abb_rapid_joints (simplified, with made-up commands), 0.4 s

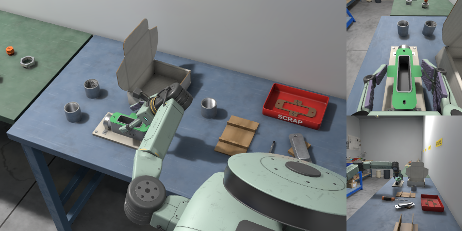R joints -101 104 90 94 123 84 -87, 544 610 76, -1 73 -68, 100 2 0, 81. Torso joints 590. Base. Camera -361 -51 1249, 60 33 -72, 44 -90 -5
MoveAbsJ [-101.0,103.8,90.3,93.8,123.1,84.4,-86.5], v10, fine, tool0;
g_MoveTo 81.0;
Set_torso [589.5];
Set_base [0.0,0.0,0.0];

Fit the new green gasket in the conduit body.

MoveAbsJ [-100.8,103.6,90.3,93.4,122.8,84.3,-86.4], v10, fine, tool0;
g_MoveTo 94.2;
Set_base [0.0,0.2,0.0];
